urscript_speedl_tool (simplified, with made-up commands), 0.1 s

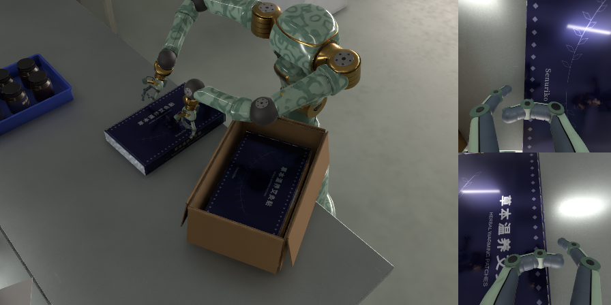R -278 1191 1278, -41 82 -40, -70 0 71, 2, tips 0 19 70, 0 32 97. L -140 1189 1138, -23 96 -14, -69 -6 72, 2, tips 0 -19 64, 0 -32 97. Camera 1261, 1 75 66, 100 -1 0

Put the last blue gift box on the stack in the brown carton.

right: speedl(in_tool([-0.073, -0.024, 0.095, -0.02, -0.03, 0.03]), a=5)
right: rq_move(249)
right: set_thumb([0.000, 0.000, 0.000])
right: set_index([0.000, 0.000, 0.000])
left: speedl(in_tool([-0.025, 0.002, 0.107, 0.00, 0.00, 0.00]), a=5)
left: rq_move(249)
left: set_thumb([0.000, 0.000, 0.000])
left: set_index([0.000, 0.000, 0.000])
